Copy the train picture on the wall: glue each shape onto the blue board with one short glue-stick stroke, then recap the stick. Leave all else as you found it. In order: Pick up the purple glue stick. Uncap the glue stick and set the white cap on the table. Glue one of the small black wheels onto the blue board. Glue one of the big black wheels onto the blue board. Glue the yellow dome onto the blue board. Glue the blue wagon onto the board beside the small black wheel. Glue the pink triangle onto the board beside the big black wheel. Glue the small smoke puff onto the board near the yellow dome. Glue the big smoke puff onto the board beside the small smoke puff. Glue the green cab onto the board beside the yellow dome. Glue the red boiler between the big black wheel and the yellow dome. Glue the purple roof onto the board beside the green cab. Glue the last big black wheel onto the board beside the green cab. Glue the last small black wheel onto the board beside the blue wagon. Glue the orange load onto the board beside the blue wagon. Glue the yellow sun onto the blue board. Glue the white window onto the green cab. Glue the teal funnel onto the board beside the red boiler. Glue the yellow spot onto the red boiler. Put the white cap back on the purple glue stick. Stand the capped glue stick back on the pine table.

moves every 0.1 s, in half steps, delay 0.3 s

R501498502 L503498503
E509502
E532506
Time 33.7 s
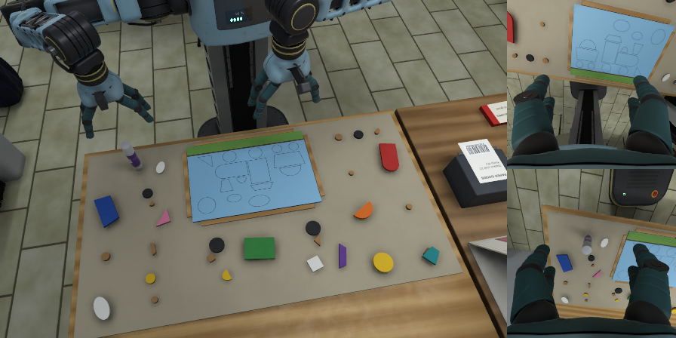C560 R422656375500600500595500531112t519434631i519566631m481566631r481434631e372630426 L514645378500600500405500469111t519566631i519434631m481434631r481566631e576601421

L500500503 E565512
E598519
E624524
E638527
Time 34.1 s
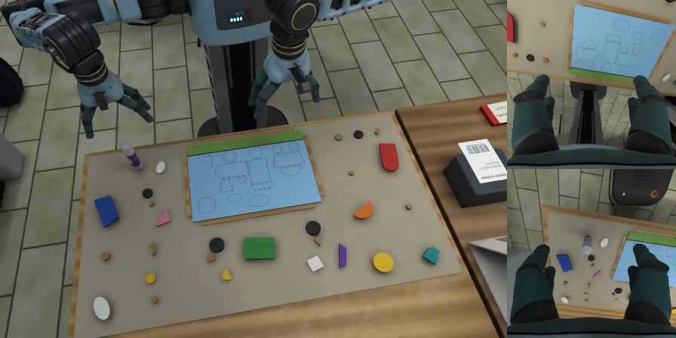C560 R422656375500600500595500531112t519434631i519566631m481566631r481434631e372630426 L514645378500600500405500469111t519566631i519434631m481434631r481566631e576601421

E637527
E623524
E596518
E560511
